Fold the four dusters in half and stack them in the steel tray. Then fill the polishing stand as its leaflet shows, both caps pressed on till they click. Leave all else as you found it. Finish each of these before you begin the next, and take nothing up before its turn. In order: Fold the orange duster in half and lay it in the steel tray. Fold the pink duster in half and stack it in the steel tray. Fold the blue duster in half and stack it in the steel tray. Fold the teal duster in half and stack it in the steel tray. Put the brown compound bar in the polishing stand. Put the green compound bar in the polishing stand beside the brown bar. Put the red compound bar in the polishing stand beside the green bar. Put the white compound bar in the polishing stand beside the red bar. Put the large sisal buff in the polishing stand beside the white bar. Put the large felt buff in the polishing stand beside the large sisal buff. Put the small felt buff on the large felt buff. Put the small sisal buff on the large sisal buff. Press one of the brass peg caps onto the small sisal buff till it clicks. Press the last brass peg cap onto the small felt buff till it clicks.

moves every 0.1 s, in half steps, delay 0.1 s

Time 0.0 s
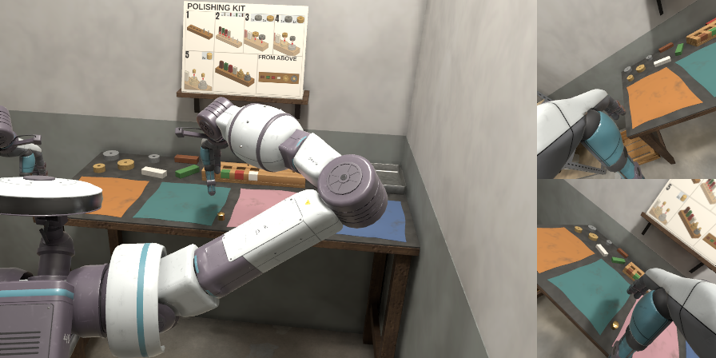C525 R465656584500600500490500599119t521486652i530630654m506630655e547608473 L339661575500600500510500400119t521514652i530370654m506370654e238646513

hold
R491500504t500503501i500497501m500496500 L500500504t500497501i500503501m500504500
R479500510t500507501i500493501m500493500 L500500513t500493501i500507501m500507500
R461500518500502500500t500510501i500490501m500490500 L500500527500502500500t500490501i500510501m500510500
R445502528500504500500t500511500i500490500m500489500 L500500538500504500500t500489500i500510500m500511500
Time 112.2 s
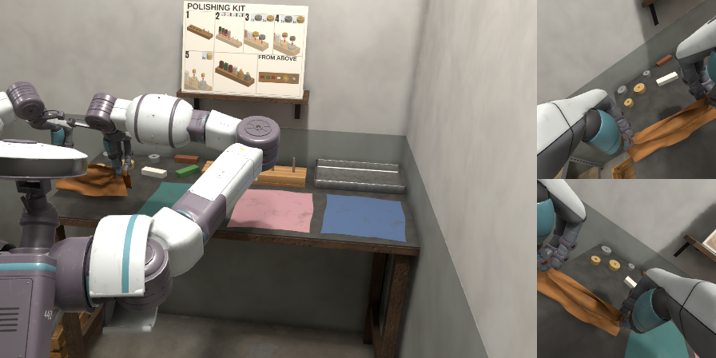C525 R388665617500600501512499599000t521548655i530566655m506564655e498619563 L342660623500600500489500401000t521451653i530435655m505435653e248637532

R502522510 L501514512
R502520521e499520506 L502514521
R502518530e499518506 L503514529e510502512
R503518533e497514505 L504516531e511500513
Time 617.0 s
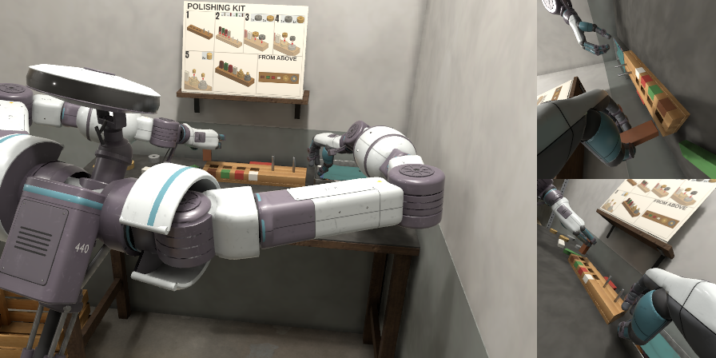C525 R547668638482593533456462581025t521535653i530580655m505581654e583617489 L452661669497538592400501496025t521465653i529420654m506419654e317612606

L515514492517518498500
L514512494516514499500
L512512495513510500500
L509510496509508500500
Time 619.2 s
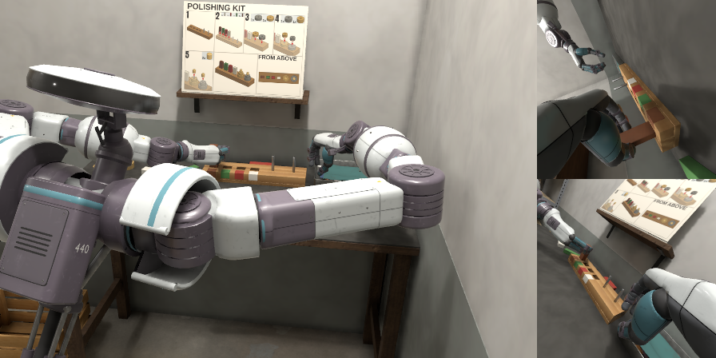C525 R547668638482593533456462581025t521535653i530580655m505581654e583617489 L457670667512524596401501512025t521465653i529420654m506419654e315624605

L500510500
L500508500
L500508500
L500510500
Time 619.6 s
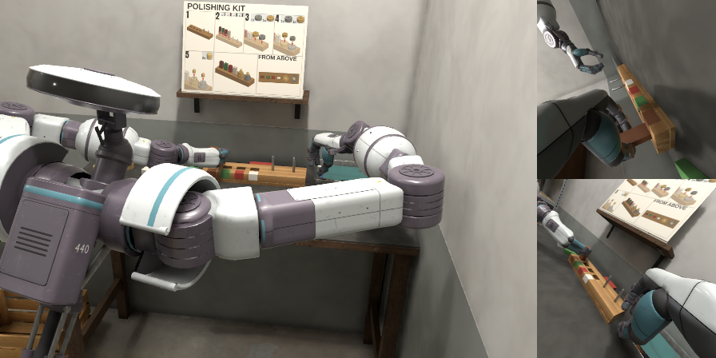C525 R547668638482593533456462581025t521535653i530580655m505581654e583617489 L457672666512524596401501512025t521465653i529420654m506419654e315625605

L498512499
L498510499
L500508500
L500508500
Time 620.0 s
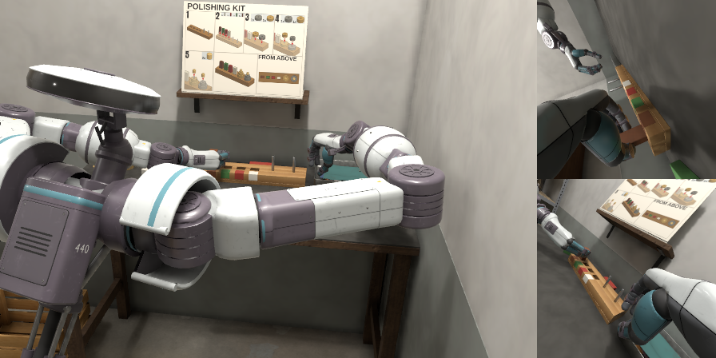C525 R547668638482593533456462581025t521535653i530580655m505581654e583617489 L457674666511524596401501512025t521465653i529420654m506419654e315627605

Le502496501
L500500500e500498500
hold
hold
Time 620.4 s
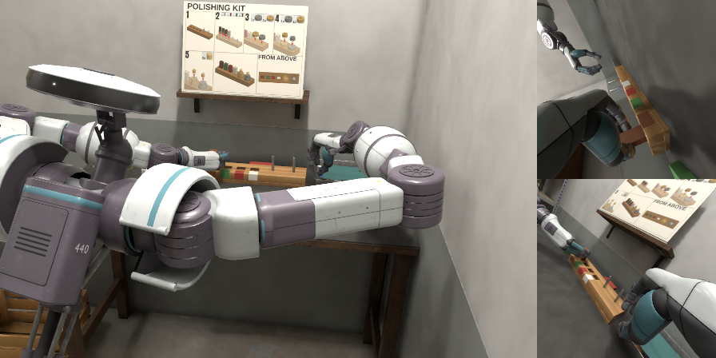C525 R547668638482593533456462581025t521535653i530580655m505581654e583617489 L457674666512523597401501512025t520465653i529420654m506419654e315627605

L500500500
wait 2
Lt501489497i500507498m500503499
Lt500498500i500501500m500501500
Lt500501500i500499500m500499500
hold
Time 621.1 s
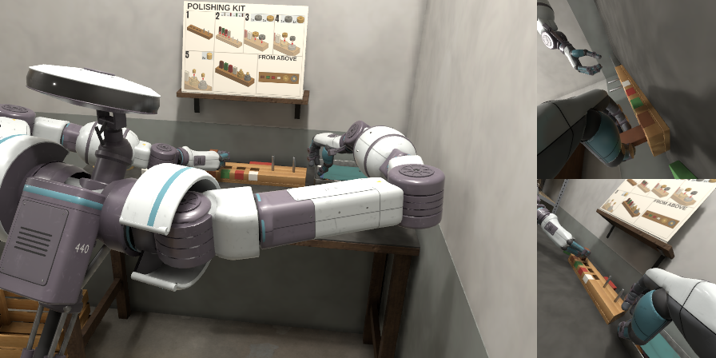C525 R547668638482593533456462581025t521535653i530580655m505581654e583617489 L457674666512524596401501512027t520466653i529419654m505419654e315627605

Lt500500499i500499500m500499500
Lt500501500i500499500m500499500
Lt500504500i500496500m500496500
Lt501509500i500492500m500492500
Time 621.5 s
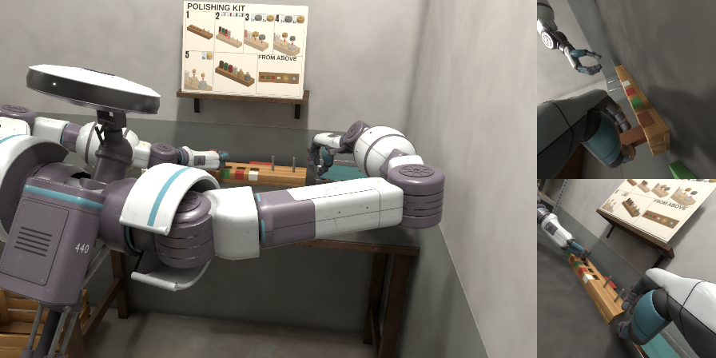C525 R547668638482593533456462581025t521535653i530580655m505581654e583617489 L457674666512524596401501512030t520468653i529418654m505417654e315627605

Lt501509500i500491500m500491500
Lt501506500
Li501497500
hold
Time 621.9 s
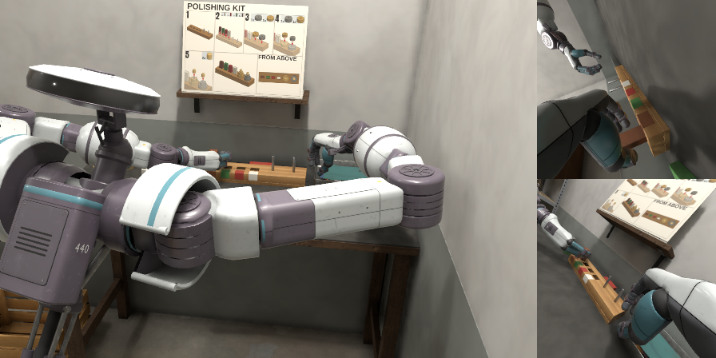C525 R547668638482593533456462581025t521535653i530580655m505581654e583617489 L457674666512524596401501512048t521476653i529408654m505408654e315627605

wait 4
L499498493
L498496483
L497492471
L496490464
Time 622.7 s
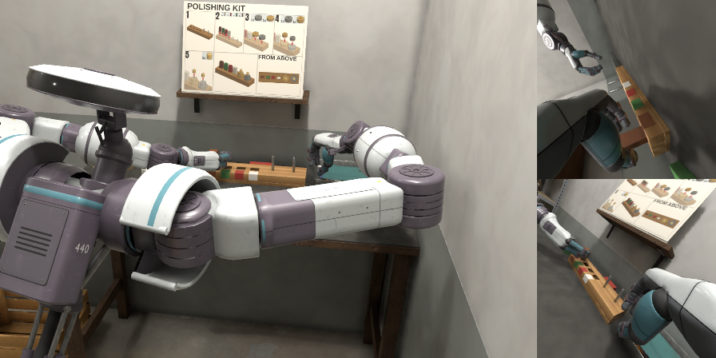C525 R547668638482593533456462581025t521535653i530580655m505581654e583617489 L457674665512524596401501512048t521477653i530408654m505408654e315627605

L498490461
L498490465498498499500
L499492475494490499500
L498492486488482496500e523486512
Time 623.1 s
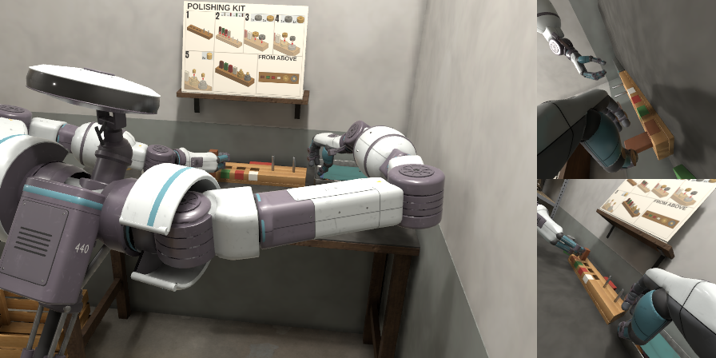C525 R547668638482593533456462581025t521535653i530580655m505581654e583617489 L456672657511524596401501511048t521477653i530408654m505408654e313627604

L498494490484476496500
L497494492482474495500
L493494492482474495500
L490496493482474495500
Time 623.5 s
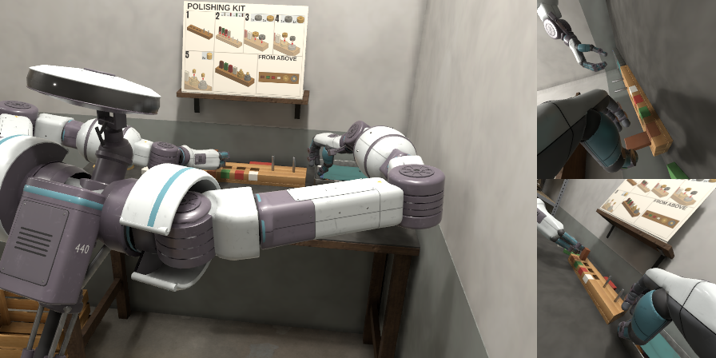C525 R547668638482593533456462581025t521535653i530580655m505581654e583617489 L455671654497534594400505495048t521477653i530408654m505408654e318625607

L488494496482474495500
L487494498482474495500e524486510
L487494498482474495500e524484510
L485494499482474495500
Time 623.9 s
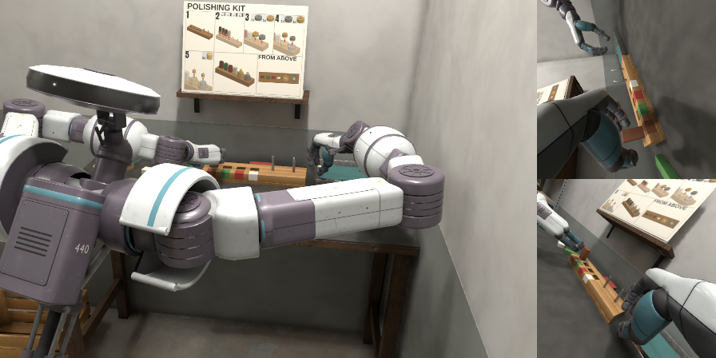C525 R547668638482593533456462581025t521535653i530580655m505581654e583617489 L451670653481547586403506476048t521477653i530408654m505408654e323623609

L485498499482474495500
L486494502482474495500
L486496502482474495500
L487496504482476495500
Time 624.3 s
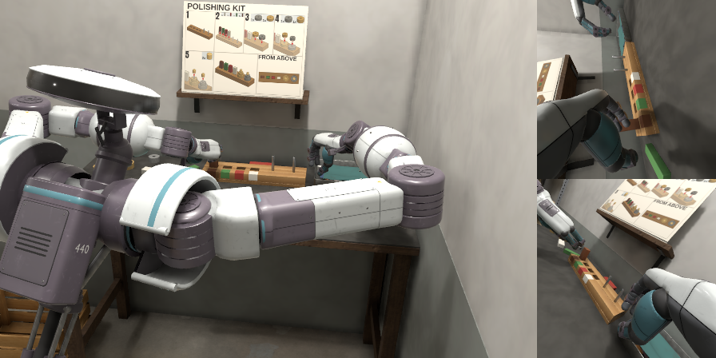C525 R547668638482593533456462581025t521535653i530580655m505581654e583617489 L447670652468559574410505457048t521477653i530408654m505408654e328622611

L487498503482476495500e515490506
L487496504485474494500
L488496505487474491500
L488498505489474487500
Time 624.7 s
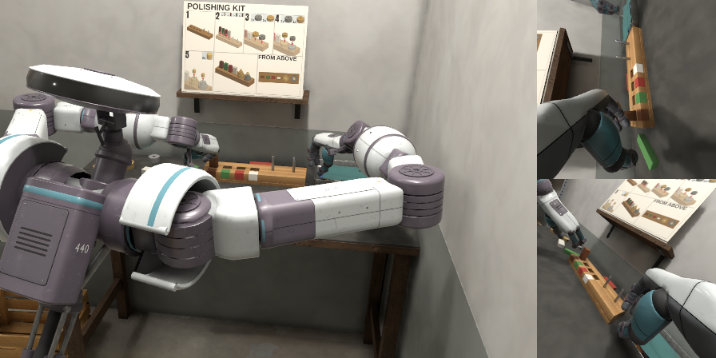C525 R547668638482593533456462581025t521535653i530580655m505581654e583617489 L444670652458569559420502441048t521477653i530408654m505408654e331620612

L488498505491474486500
L488500505494474486500
L489500508495474484500e502504501
L489500508495476484500
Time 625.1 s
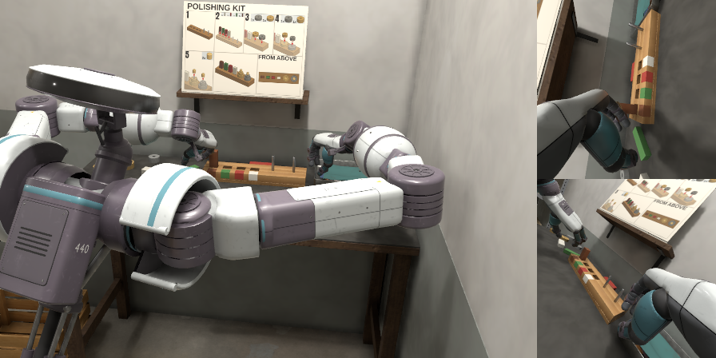C525 R547668638482593533456462581025t521535653i530580655m505581654e583617489 L441670653455577545433504426048t521477653i530408654m505408654e332622612

L488498510494476486500
L486502509492474485500
L486502509492474485500
L488502510495474484500
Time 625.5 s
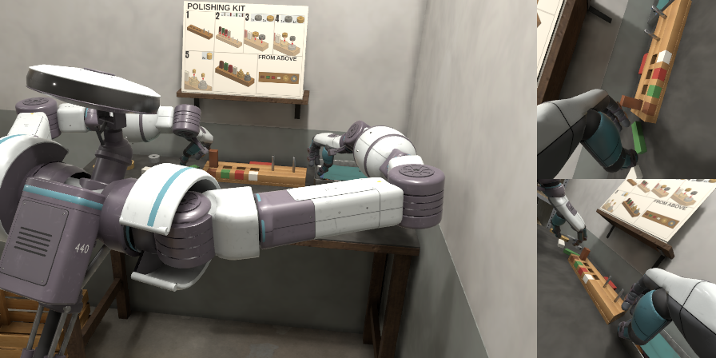C525 R547668638482593533456462581025t521535653i530580655m505581654e583617489 L439670654457585532449507414048t521477653i530408654m505408654e332624612

L488502510495474484500
L489502508492474485500e500506500
L488504510492474485500e500504500
L490502511495476484500
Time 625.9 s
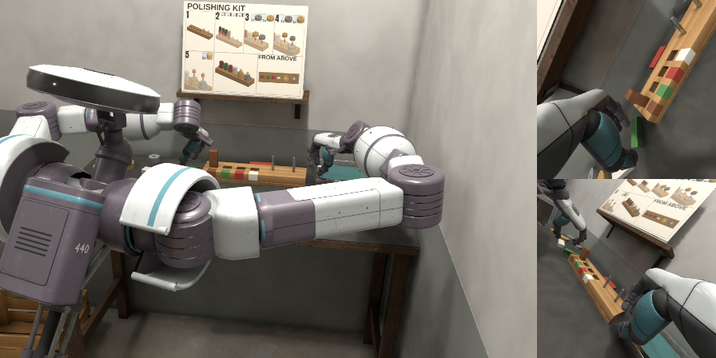C525 R547668638482593533456462581025t521535653i530580655m505581654e583617489 L436671656463591519468507406048t521477653i530408654m505408654e332626612

L488504510495476484500
L487504511494474486500
L488504510492474485500
L491506509492474485500
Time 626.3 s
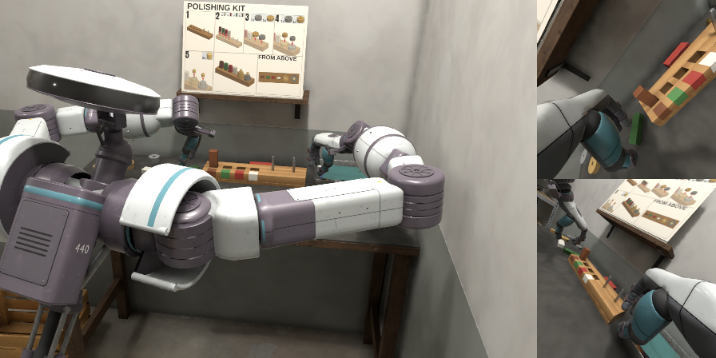C525 R547668638482593533456462581025t521535653i530580655m505581654e583617489 L434672658472596508487505401048t521477653i530408654m505408654e331629612

L490504511495474484500
L490506511497476485500e495508497
L489506508501474485500e493506496
L489506508505474487500
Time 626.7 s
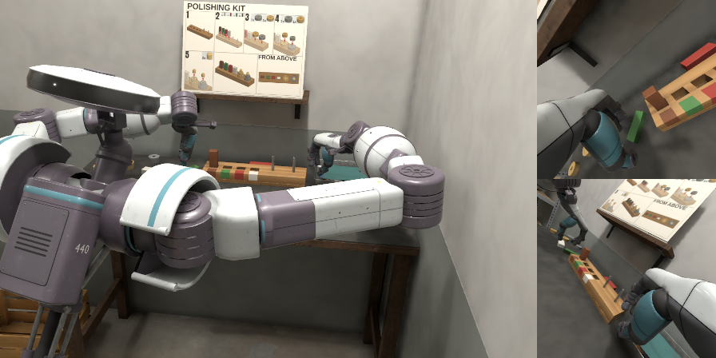C525 R547668638482593533456462581025t521535653i530580655m505581654e583617489 L433673659483599499507501400048t521477653i530408654m505408654e330632611

L489508508507474486500
L491508509507474486500
L493510510508472488500
L493510510508472488500
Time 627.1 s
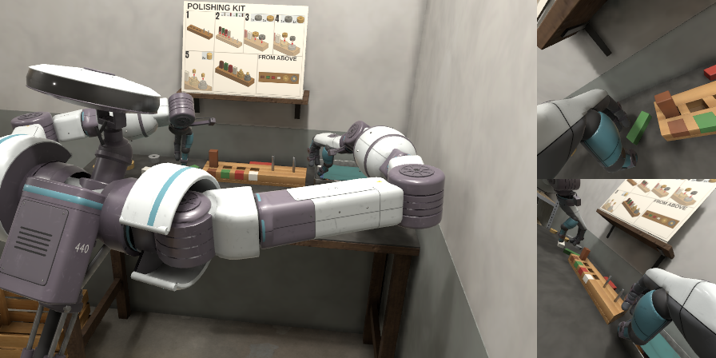C525 R547668638482593533456462581025t521535653i530580655m505581654e583617489 L431675661494600501527503404048t521477653i530408654m505408654e329635611

L493512510507474486500
L493510510507474486500e496512498
L493512510506474488500
L493514510506474488500
